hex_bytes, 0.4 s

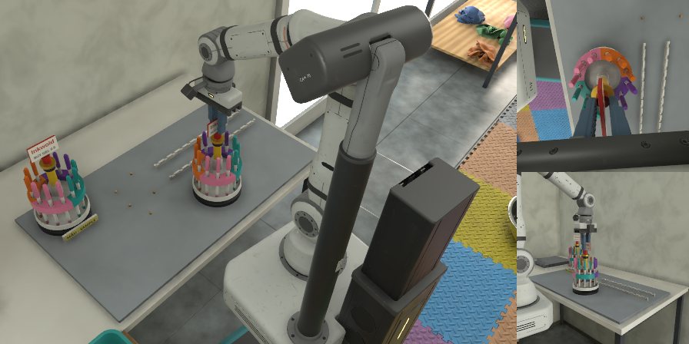R -50 794 951, 0 100 0, -77 0 64, 16. Base. Camera 1033, 4 70 71, 100 -6 0

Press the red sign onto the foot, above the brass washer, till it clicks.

7F87F65F27F98028008B7800800800
